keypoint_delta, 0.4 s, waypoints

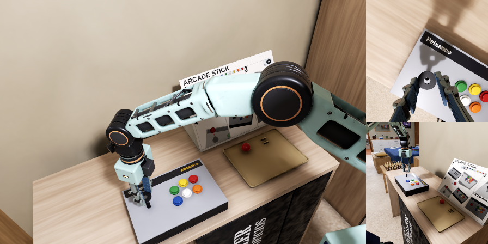R -186 689 445, -3 100 1, 35 0 94, 36. Base. Camera 817, -7 67 74, 100 10 0

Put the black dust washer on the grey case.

R502506500501499508496499491
